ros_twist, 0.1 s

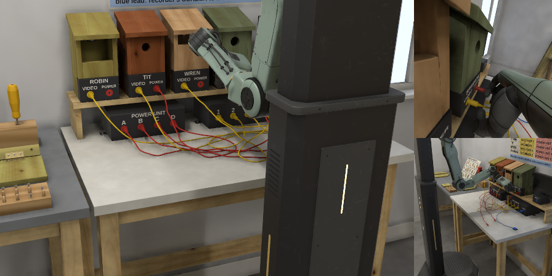R 610 -115 150, 44 -16 -89, -1 -99 17, 20, tips 22 29 128, 22 84 130, 8 52 89, -13 49 79. Base. Camera -967 624 630, 86 -35 -36, -38 -93 1

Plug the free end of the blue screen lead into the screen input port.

twist: {linear: {x: -0.128, y: -0.084, z: 0.086}, angular: {x: 0.04, y: -0.03, z: -0.33}}
gripper: {position: 0.020}
thumb: {thumb_x: 0.000, thumb_y: 0.000, thumb_z: 0.000}
index: {index_x: 0.005, index_y: -0.011, index_z: 0.002}
middle: {middle_x: 0.000, middle_y: 0.000, middle_z: 0.000}
ring: {ring_x: 0.000, ring_y: 0.000, ring_z: 0.000}
cmd_vel: {linear: {x: 0.000, y: 0.000}, angular: {z: 0.00}}
